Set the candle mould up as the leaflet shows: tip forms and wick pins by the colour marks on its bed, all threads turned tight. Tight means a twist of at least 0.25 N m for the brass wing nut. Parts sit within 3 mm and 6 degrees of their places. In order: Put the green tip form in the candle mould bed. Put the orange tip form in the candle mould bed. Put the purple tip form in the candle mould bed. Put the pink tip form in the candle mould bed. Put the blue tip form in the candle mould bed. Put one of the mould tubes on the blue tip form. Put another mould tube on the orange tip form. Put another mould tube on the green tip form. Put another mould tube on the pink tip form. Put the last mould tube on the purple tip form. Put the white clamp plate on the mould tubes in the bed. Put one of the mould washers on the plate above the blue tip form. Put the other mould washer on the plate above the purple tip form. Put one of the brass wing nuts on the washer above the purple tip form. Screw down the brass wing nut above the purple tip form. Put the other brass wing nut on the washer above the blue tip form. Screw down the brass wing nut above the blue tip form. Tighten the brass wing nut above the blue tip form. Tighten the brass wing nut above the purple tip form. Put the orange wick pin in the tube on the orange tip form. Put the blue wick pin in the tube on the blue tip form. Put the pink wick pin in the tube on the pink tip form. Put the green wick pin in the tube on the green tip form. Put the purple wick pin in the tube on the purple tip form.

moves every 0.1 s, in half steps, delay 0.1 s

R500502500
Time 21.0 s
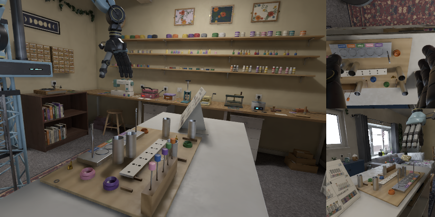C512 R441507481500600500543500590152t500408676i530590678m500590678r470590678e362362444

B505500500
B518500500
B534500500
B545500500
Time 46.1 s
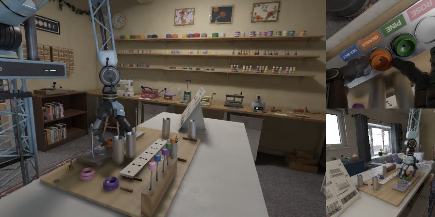C512 R448577430500600500583500556042t500466675i530603673m500532677r470601674e424394427

R500514500
R500510500
R500510500
hold
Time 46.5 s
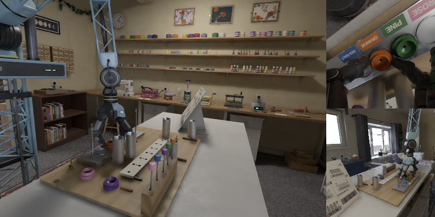C512 R449578430500600499583501556042t500467675i530603673m500532677r470601674e425396428

hold
R500498500
R500488500
R498488499
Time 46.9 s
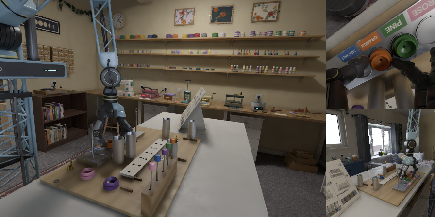C512 R449578430500600499583501556042t500466675i530603673m500532677r470601674e425396428

R498494499
hold
hold
R500502500500510500500
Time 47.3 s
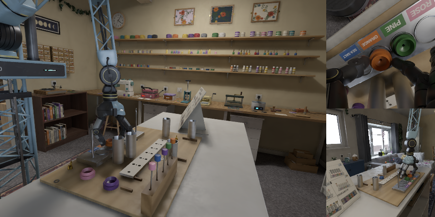C512 R449576430500600500583500556042t500466675i530603673m500532677r470601674e423394427

R500502500500520500500
R500502500500524500500
R500502500500522500500
hold
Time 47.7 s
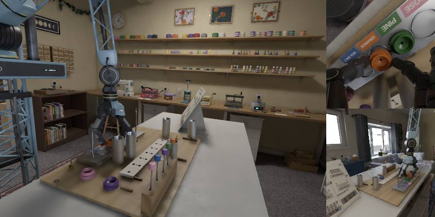C512 R449576430500600500590500544042t500466675i530603673m500532677r470601674e424394428

R500502500500504500500
hold
hold
R498508499
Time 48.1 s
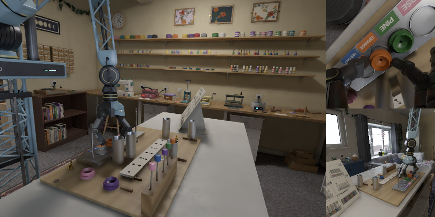C512 R449576430500600500591500541042t500466675i530603673m500532677r470601674e424394428

R498514499
R498516499
R500514500
hold
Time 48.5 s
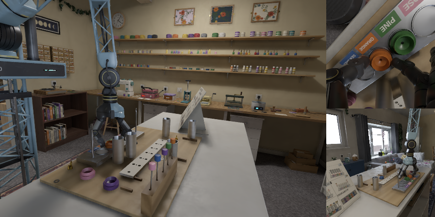C512 R448579430500600500591500541042t500466675i530603673m500532677r470601674e425396428

hold
hold
R500504500t500505499m500491498
R500506500t500502500m500497500
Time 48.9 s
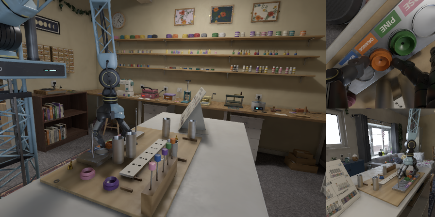C512 R449579430500600500591500541042t500466675i530603673m500532677r470601674e425396429

Rt500499500m500501500
hold
Rt500499500m500501500
R498506499t500498500m500501500
Rt500496500m500503500
Rt500492500i500507495m500506500r500508495
Rt500491501i500511492m500507501r500514491
Rt500493501i500512492m500505501r500514491
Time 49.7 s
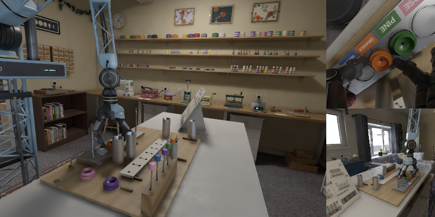C512 R449579430500600500591500541049t500463675i530606671m500535677r470604672e426397429

R500490500t500492501i500513491m500508501r500513490
R500470500t500492501i500510492m500508501r500510492
R498442499t500497500m500503500r500508493
R499422498t500501500i500505496m500498500
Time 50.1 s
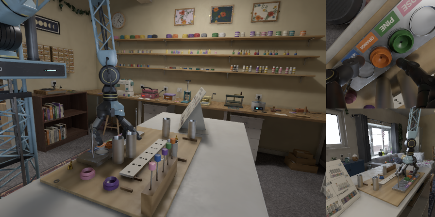C512 R448575430500600500591500541064t500455676i530620662m500543678r470620661e424394428

R502412494t500503500r500503497
R504412487i500504496
R508420473502502501500
R513428456
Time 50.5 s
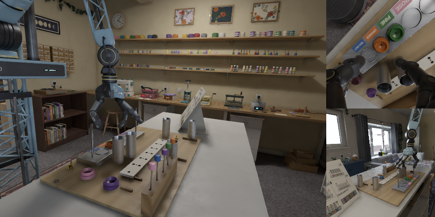C512 R449556428501600499591500541060t500457676i530624658m500541678r470624657e410380425

R520444431501504502500
R527464410499506502500
R531490396500506500500e482510428
R531510395500504500500e495524424
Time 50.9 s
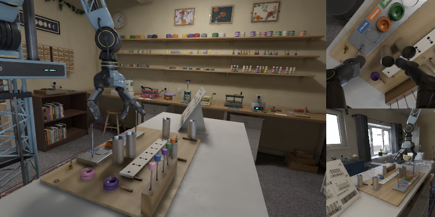C512 R454545412500600500592500538060t500457676i530625657m500540678r470624657e400373415

R530520392502506501500e506534431
R531526395500506500500e510536436
R529536400498506499500e514544439
R528546404e519550441
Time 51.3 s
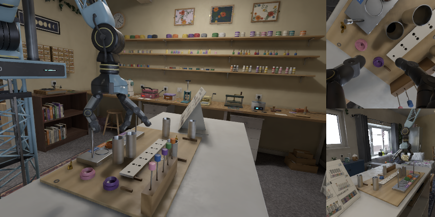C512 R461549390500600500594500535060t500457676i530625657m500540678r470624657e400380399

R524560418500504500500e526556447
R521570435
R514582454499502498500
R510586472
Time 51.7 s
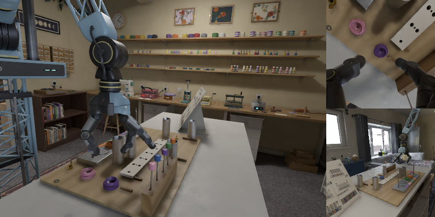C512 R466562373499600501595501532060t500457676i530625657m500540678r470624657e406393387

R504578487
R503564497
R499538502
R500516500
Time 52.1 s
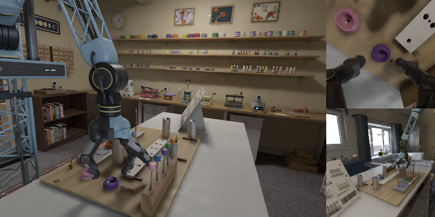C512 R466577371500600501595500532060t500457676i530625657m500540678r470624657e413405382

hold
hold
R499514502
R499528502t500502500m500498500
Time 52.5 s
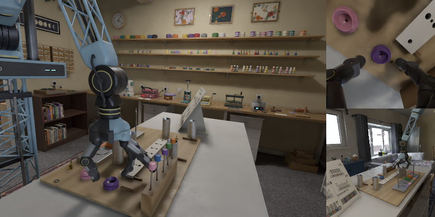C512 R467578370500600500595500532060t500457676i530625657m500540678r470624657e414406383

R499534502t500505500m500495500
R500530500t500509500m500492500
R499520502t500511500m500490500
Rt500508500m500493500
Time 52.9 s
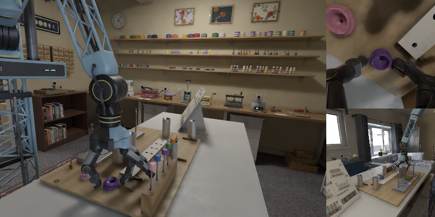C512 R466584371500600500595500532049t500462676i530625657m500535678r470624657e416411382

Rt500503499i500498502m500495499r500499501
Rt500505498i500494505m500491497r500495504
Rt500507498i500493506m500488497r500493506
Ri500492506m500490497r500492506
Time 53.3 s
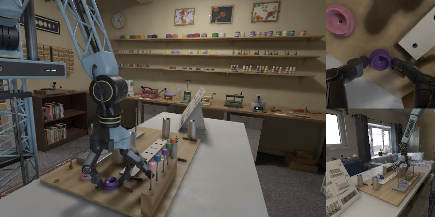C512 R466584371500600500595500532043t500465676i530621660m500531678r470622659e417411382

R500502500t500508498i500492506m500489497r500492506
R499484502i500492506r500492506
R499460502i500492505m500490498r500492505
R499434504500502500500i500492505r500492505
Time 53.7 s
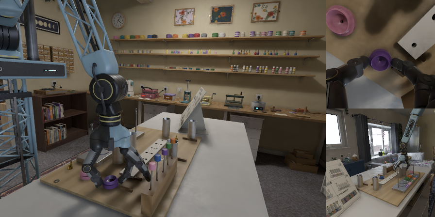C512 R466582371500600500595500532042t500465675i530612667m500531677r470612667e416410383

R500418508i500492505r500492505
R500416521500504500500i500492505r500492504
R498420535500506500500i500492504m500489497r500492504
R498430558502508501500i500493503r500493504
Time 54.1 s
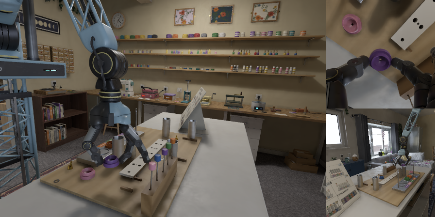C512 R466565374501600500596499530042t500465675i530602673m500531678r470602672e410397386

R499442575502510501500
R498462593499514502500i500497502r500496502
R498480606499516502500
R498494612502518501500
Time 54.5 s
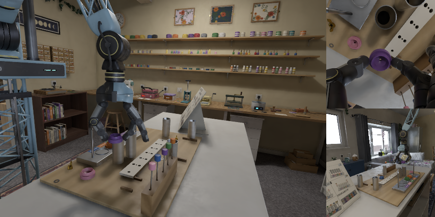C512 R465554391500600500598500521042t500465675i530596676m500531678r470596676e406386399

R497504608502518501500
R497508610502516501500
R498508612500514500500
R498508612500516500500
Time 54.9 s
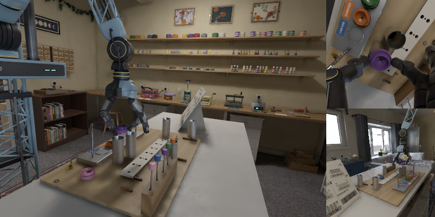C512 R465554414500600500600500508042t500465675i530595677m500531678r470595676e410383415

R496508612500516500500
R497508610502516501500
R498508612502516501500
R496510612500516500500
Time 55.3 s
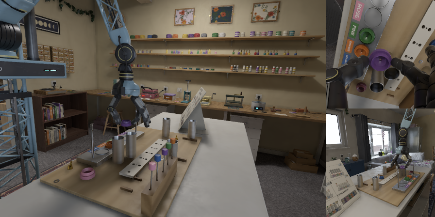C512 R464555438500600500600500496042t500465675i530595677m500531678r470595676e414382432

R497514610500516500500
R497528603500516500500
R496544591500514500500
R498562570502510501500
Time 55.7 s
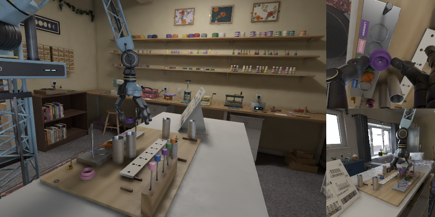C512 R463559460500600500599500484042t500465675i530595677m500531678r470595676e416384451

R501574546500506500500
R501570519
R500556506501500498500
R498530501
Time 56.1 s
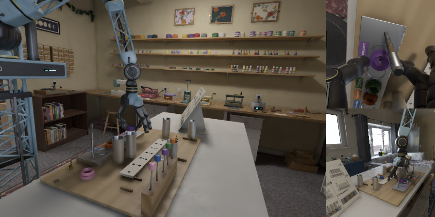C512 R463573469499600499598501480042t500465675i530595677m500531678r470595676e424395461

hold
hold
R500502500
hold
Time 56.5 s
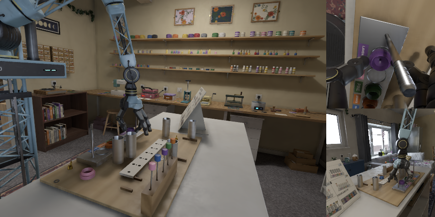C512 R463576469500600500598500480042t500465675i530595677m500531678r470595676e426397461

hold
R501508496
R502514494
R502518494500502500500
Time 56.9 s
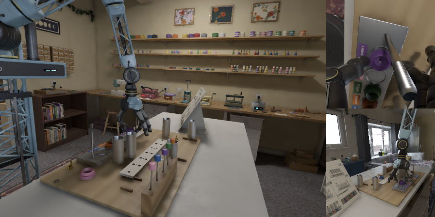C512 R463577469500600500598500480042t500465675i530595677m500531678r470595676e426398461

R501516498
hold
hold
hold
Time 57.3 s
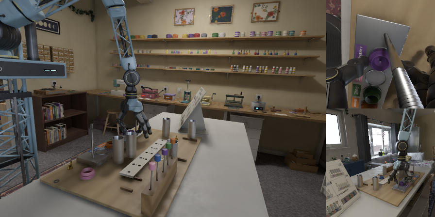C512 R464579468500600500598500479042t500465675i530595677m500531678r470595676e428400461

hold
R500504500t500504499m500494499
R498506499t500499500m500499500
Rm500501500
hold
Rt500498500m500501500
Rm500501500
Rt500493500i500502499m500505500r500502499
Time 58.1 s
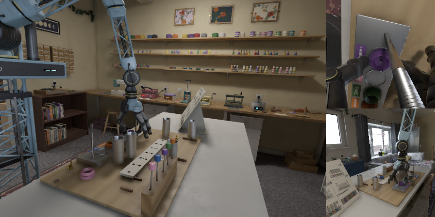C512 R463579468500600500598500479045t500465675i530595677m500533678r470595676e428400461

Rt500492501i500515491m500507500r500514492
Rt500491501i500521487m500508500r500520489
R498502499i500516490r500520488
R498484499t500491501i500513491r500515490
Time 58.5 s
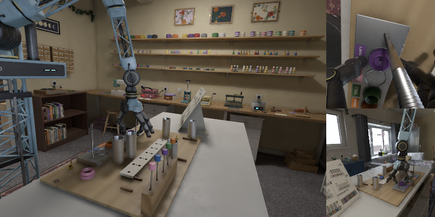C512 R464579468500600500598500479056t500460675i530611667m500539677r470610668e428400461

R498462493t500493501i500510493m500500501r500510492
R493444469t500500501i500508493
R486438442500502500500t500503500i500505496r500504497
R481444417500504500500t500504500m500499500
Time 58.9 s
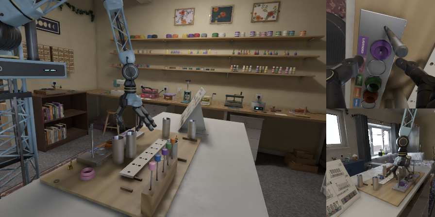C512 R462570464501600500598499479063t500454676i530622659m500541678r470622659e424394459

R478452404500506500500r500501499
R476458399501506502500
R476460399501506502500
R476460399499506502500
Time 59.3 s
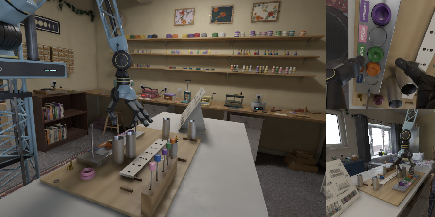C512 R458560444500600500597500475060t500457676i530624657m500540678r470624657e416384444

R476460399499506502500
R476458399500506500500
R476460399500506500500
R476460399
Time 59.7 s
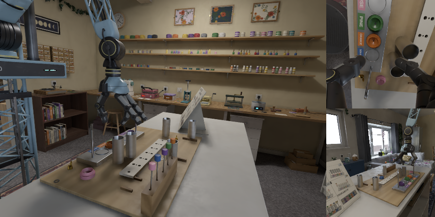C512 R453550422501600501596500471060t500457676i530624657m500540678r470624657e407376429

R476460399499504502500
R474464398499506502500
R476474397500506500500
R477500401500506500500
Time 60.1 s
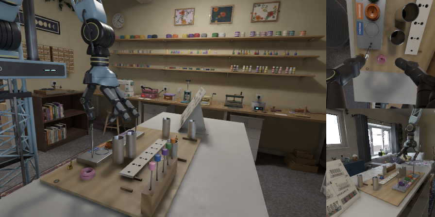C512 R447542401500600501595500468060t500457676i530624657m500540678r470624657e397371416

R479526408498506501500
R485556431
R492576456
R494588477500502500500
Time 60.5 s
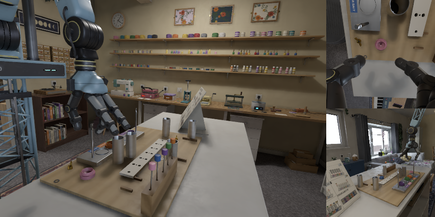C512 R444549384500600500594500465060t500457676i530624657m500540678r470624657e396374405

R497592489
R499592496
R500590500
R499576502
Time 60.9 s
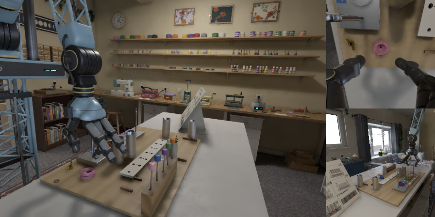C512 R443568382499600501593501464060t500457676i530624657m500540678r470624657e407388397

R499558502
R500530500
R500512500
hold
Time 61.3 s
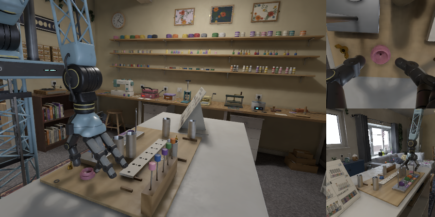C512 R443578382500600501593500464060t500457676i530624657m500540678r470624657e414397394

hold
R499514502
R497526503t500502500m500498500
R498532501t500506500m500494500
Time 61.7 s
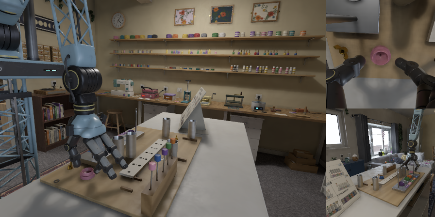C512 R443580382500600500593500464060t500457676i530624657m500540678r470624657e415398394

R500530500498500499500t500509500m500491500
R500520500t500511500m500489500
Rt500504500m500499500
Rt500504499i500499501m500495499r500498502
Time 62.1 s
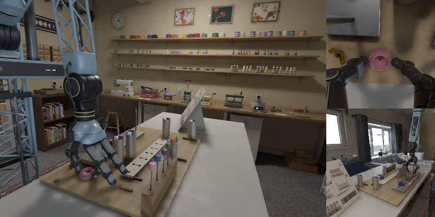C512 R443584382500600500593500464044t500465676i530624657m500532679r470624657e418402394

Rt500506498i500496504m500490497r500494505
Rt500508498i500491507m500487497r500493506
Ri500491507r500492506
R502502501t500509498i500492506r500492506
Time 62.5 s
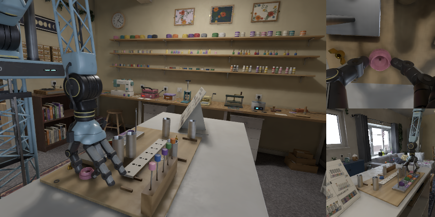C512 R443584382500600500593500464042t500465676i530618663m500531678r470619662e418402394

R502484501i500492505m500489497r500492506
R500460500i500492505r500492505
R498434499i500492505r500492505
R498420501i500492505r500492505
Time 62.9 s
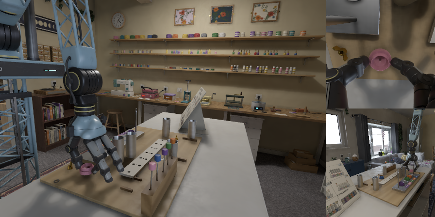C512 R443578382500600500593500464042t500465676i530608669m500531678r470608669e416399395

R499412502i500492505r500492505
R501412504i500492504r500492504
R503414511
R504416522e444440527
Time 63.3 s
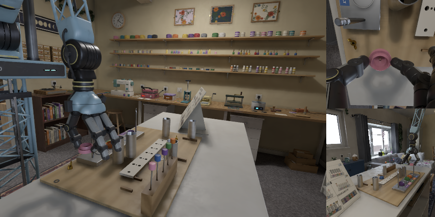C512 R443559383501600499593499464042t500465676i530599675m500531678r470599675e405384400

R509424540i500497501r500497501e452446536
R512436558502500501500e464454550
R517458582e484468560
R521478600
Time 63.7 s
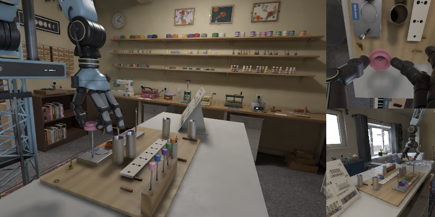C512 R445544392501600500593499464042t500465676i530595676m500531678r470595676e395372408

R523500607
R525512607
R523520607
R523522607
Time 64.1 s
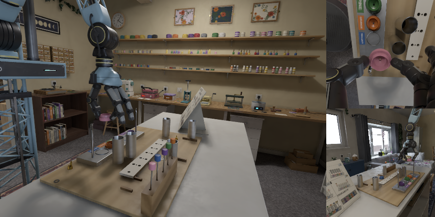C512 R450543415500600500593500464042t500465676i530595676m500531678r470595676e398370422

R521524606
R521526606
R522536602
R520550594
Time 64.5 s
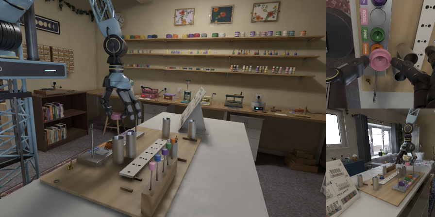C512 R454548438500600500593500464042t500465676i530595676m500531678r470595676e405374437

R517564578
R513572560
R507578540
R505582524
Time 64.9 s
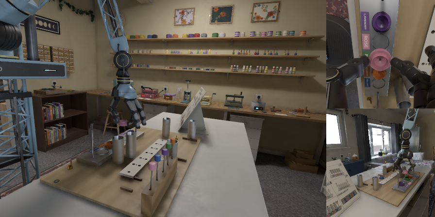C512 R458562453500600499593500464042t500465676i530595676m500531678r470595676e415383449

R503572511
R499556504
R498530499
R500512500
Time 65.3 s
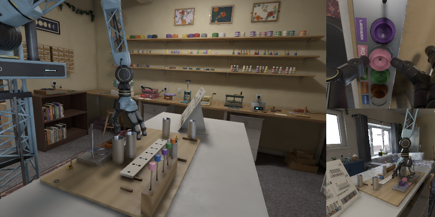C512 R458576455500600500593500464042t500465676i530595676m500531678r470595676e425395453

hold
hold
R501506498
R503512497
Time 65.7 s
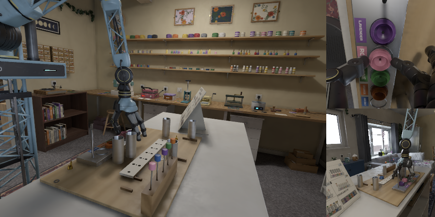C512 R458576456500600500593500464042t500465676i530595676m500531678r470595676e426396453

R502516499
R500514500
R498510499
hold
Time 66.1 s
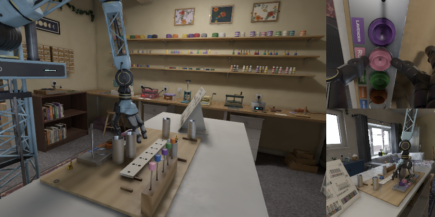C512 R458579455500600500593500464042t500465676i530595676m500531678r470595676e427398452

hold
Rt500504499m500494499
R500506500t500499500m500499500
Rm500501500
Rt500499500
